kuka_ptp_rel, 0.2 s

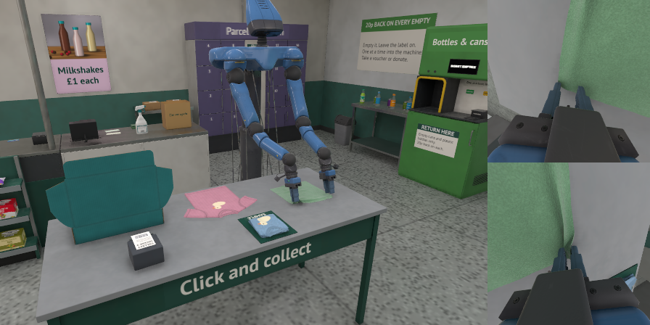R joints -10 28 49 -4 -57 -77, 650 -125 27, 35 0 -94, 94 -1 35, 12. L joints -11 29 48 -5 -57 -77, 652 117 28, 34 0 -94, -94 1 -34, 31. Torso joints 806. Base. Camera 1965 -1092 830, -84 42 -34, 44 90 -1

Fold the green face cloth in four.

R: PTP_REL {A1 0.27, A2 0.35, A3 0.84, A4 0.19, A5 -1.25, A6 -0.61}
R: GRIP(38.2)
L: PTP_REL {A1 0.23, A2 0.34, A3 0.81, A4 0.24, A5 -1.08, A6 -0.53}
L: GRIP(37.9)
